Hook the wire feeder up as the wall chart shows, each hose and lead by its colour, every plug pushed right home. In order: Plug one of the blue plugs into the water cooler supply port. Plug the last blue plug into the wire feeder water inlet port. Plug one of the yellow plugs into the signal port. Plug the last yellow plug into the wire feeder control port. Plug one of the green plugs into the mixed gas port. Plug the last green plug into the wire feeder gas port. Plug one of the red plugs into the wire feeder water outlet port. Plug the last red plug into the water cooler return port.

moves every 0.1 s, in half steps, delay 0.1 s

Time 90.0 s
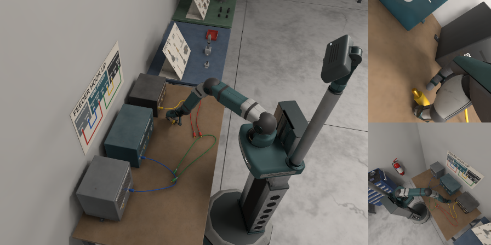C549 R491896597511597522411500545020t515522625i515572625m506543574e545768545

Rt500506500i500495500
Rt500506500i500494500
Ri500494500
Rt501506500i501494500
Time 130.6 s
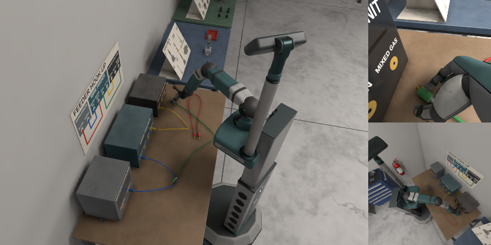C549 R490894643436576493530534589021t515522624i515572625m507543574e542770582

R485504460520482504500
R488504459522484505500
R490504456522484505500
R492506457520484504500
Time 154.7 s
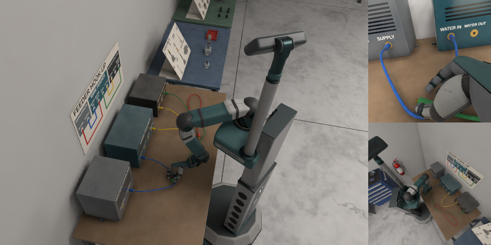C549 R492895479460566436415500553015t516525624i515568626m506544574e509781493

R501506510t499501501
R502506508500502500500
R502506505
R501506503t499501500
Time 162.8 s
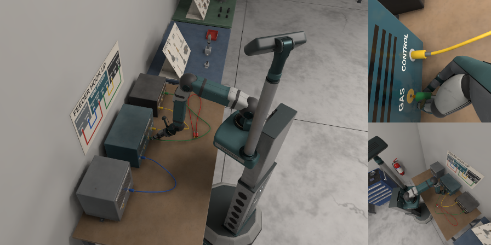C549 R460886549414544476521575562004t514533625i516558626m506545562e512755538

R492500502
R494500503
R492500502
R492500502t503517495i503481493
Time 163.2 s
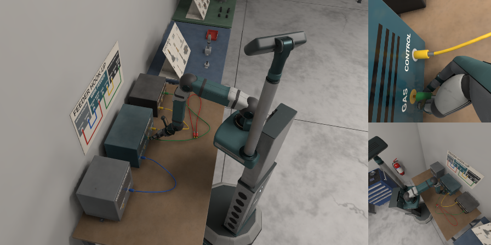C549 R459886550414544476521575562004t514533624i516559626m506545562e512756538

R492498502t504520493i504478491
Rt504523492i504476490
Rt505526490i505473488
Rt505528489i505470486
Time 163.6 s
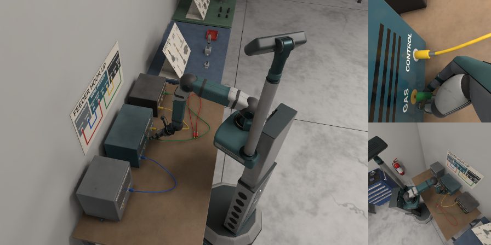C549 R459886550414545476521575562003t513534624i516559626m506545562e512756538

Rt506531487i506468484
Rt507533485i507466482
R494496499503496504500t507534484i507464480
R491494500506494506500
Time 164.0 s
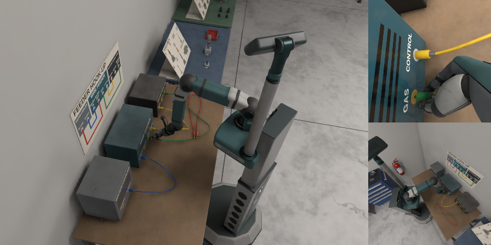C549 R459886550414544476521575563002t513534624i516558626m507545562e512756538

R488494501508492507500t507534484
R485494499508494507500
R483492498505494507500
R480492498506496506500
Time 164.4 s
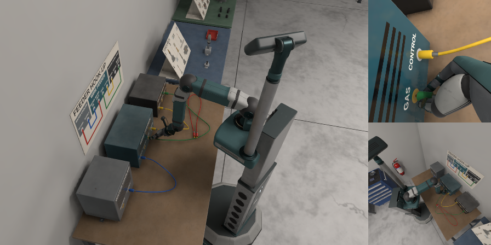C549 R458886550414543473515572567002t514536624i515560627m507545562e512757538

R479492500504496505500
R477492501
R474492502
R472492501
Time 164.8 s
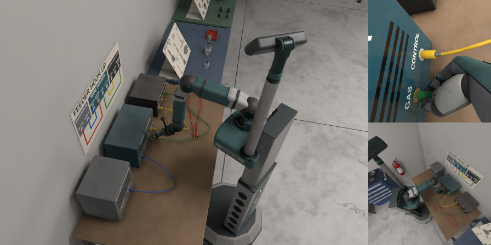C549 R457885550414543473514572568001t514536624i515560627m507545562e512757538

hold
hold
hold
R491496500501500503500t503517494i504479493
R500498500500500500500t501500500i500499500
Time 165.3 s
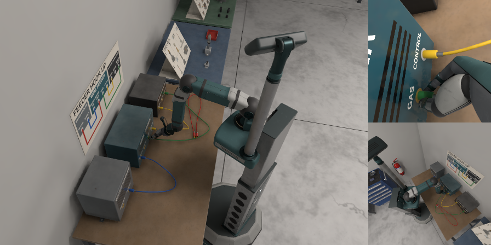C549 R457885550414543473514572568001t514536624i515561627m507545562e512757538

R501498498t500498500i500502500
R501498498t499496499i498504499
R501500498t500490500i499509499m500500502
Rt501486500i500513498m500497504
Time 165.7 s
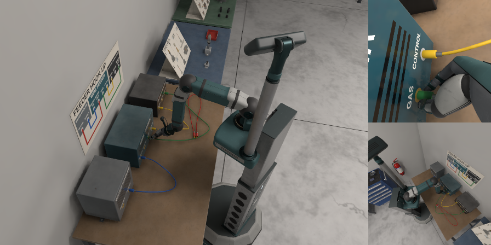C549 R457885550414543473514572568007t514533623i515564627m507545562e512757538

Rt501490501i500508499m500500506
R502500501i500502499m500498508
R504498502m500500506
R507494504i500498500m500500505
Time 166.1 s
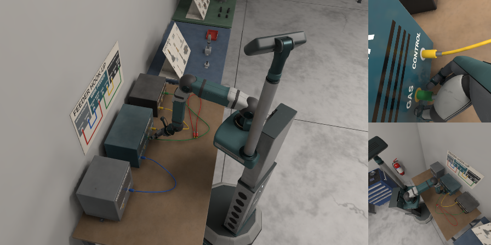C549 R457885550414543473514572568022t514521624i515574625m507544569e512757538

R512490507500502500500m500501503
R518486509500504500500
R525482513500504500500
R531478514500504500500
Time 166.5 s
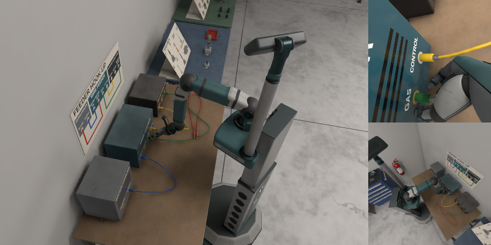C549 R460883551413543474515572568021t514521624i515572625m507544574e513754539

R544470510505500498500
R557464508511492497500
R562464511523480492500
R562466515534468487500
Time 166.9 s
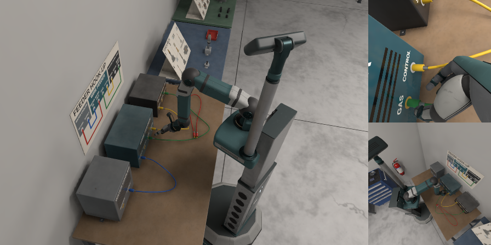C549 R471876554415546475515567573021t514521624i515572625m507544574e517746543

R560474519538462484500
R560480519539460482500
R562486515538460480500
R562490515538460480500
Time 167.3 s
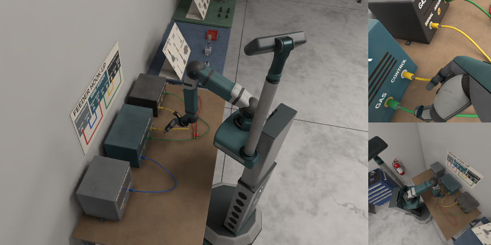C549 R485872558430564468498542591021t514521624i515572625m507544574e523739549

R563496514538462480500
R561498513538462480500
R561500513536462479500
R560502512536462476500
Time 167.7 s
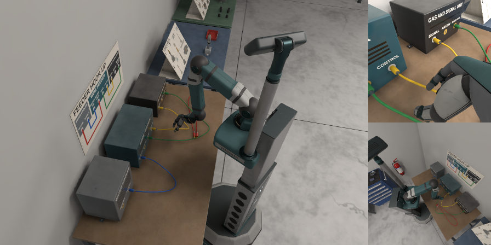C549 R499871561450582472475518595021t514521624i515572625m507544574e527737555

R557504513536460476500
R555508512536460476500
R554510509534460475500
R554512509532460474500
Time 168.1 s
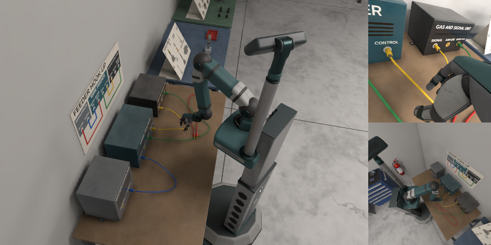C549 R512873564473595484450500587021t514521624i515572625m507544574e530738560

R552514510533460472500
R547516510532460474500
R545520509532460474500
R543524505530460473500
